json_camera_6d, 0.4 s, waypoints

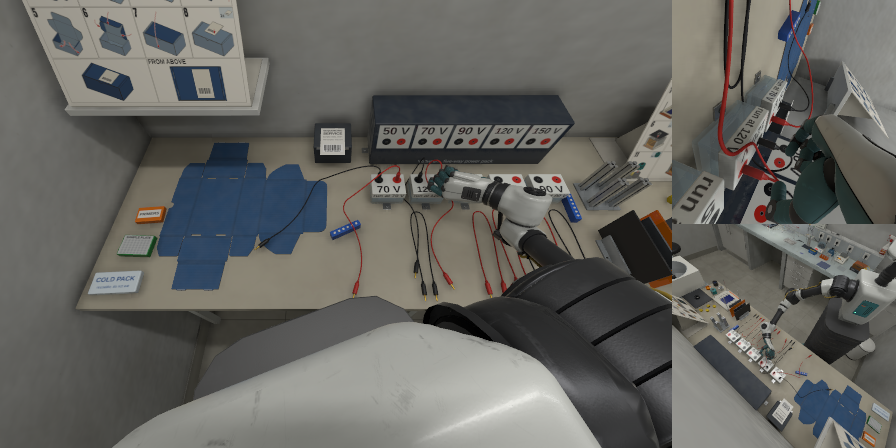R 296 -132 777, -13 -60 79, -99 13 -7, 19, tips 17 23 108, 17 71 109, 6 44 74, -10 41 65, -22 39 60. Base. Head -20 60. Camera 714, 0 -49 -87
{"arm": {"position": [0.296, -0.132, 0.777], "rotation": [0.061, 0.789, 0.612, -0.989, 0.131, -0.070], "gripper": 0.019, "thumb": [0.017, 0.023, 0.108], "index": [0.017, 0.071, 0.109], "middle": [0.006, 0.044, 0.074], "ring": [-0.010, 0.041, 0.065], "little": [-0.022, 0.039, 0.060]}, "base": [0.000, 0.000, 0.000], "head": [-0.350, 1.051]}

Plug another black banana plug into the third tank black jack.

{"arm": {"position": [0.228, -0.063, 0.723], "rotation": [0.238, 0.934, 0.268, -0.897, 0.317, -0.308], "gripper": 0.043, "thumb": [0.013, 0.007, 0.118], "index": [0.014, 0.086, 0.119], "middle": [0.006, 0.044, 0.074], "ring": [-0.010, 0.040, 0.066], "little": [-0.021, 0.039, 0.060]}, "base": [0.000, 0.000, 0.000], "head": [-0.350, 1.051]}
